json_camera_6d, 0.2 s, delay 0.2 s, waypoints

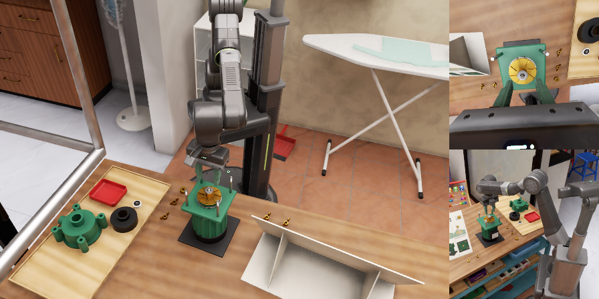R -48 84 1073, -2 74 68, -92 -27 27, 44. Base. Camera 1037, 2 -74 -67
{"arm": {"position": [-0.048, 0.084, 1.073], "rotation": [-0.385, 0.621, -0.683, -0.923, -0.272, 0.273], "gripper": 0.044}, "base": [0.000, 0.000, 0.000]}

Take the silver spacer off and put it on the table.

{"arm": {"position": [-0.045, 0.096, 1.078], "rotation": [-0.385, 0.618, -0.685, -0.923, -0.268, 0.276], "gripper": 0.044}, "base": [0.001, 0.000, 0.000]}
